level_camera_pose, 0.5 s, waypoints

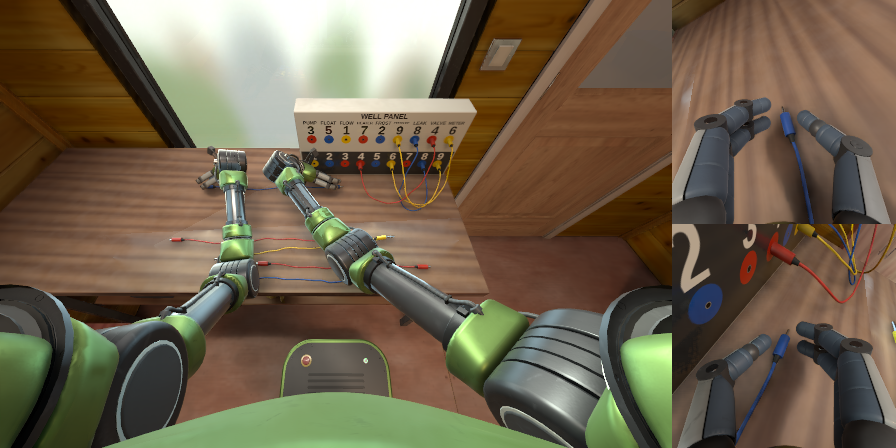R -9 604 592, 83 54 14, 40 -38 -84, 27, tips 0 -23 145, 12 22 147, -12 22 146. L -474 604 592, -84 55 4, 29 38 88, 29, tips 0 23 145, 12 -22 146, -12 -22 146. Base. Head 0 56. Camera 638, 0 83 55, 100 0 0
R498651398583554514540462416027t500500500i500500500m500500500 L382651398416555504529538588029t500500500i500500500m500500500 B500500500 E500500

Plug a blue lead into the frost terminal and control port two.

R498656398583554513538462416012t500510498i500492498m500493498 L383656398416554501526539589011t500494499i500505499m500505499
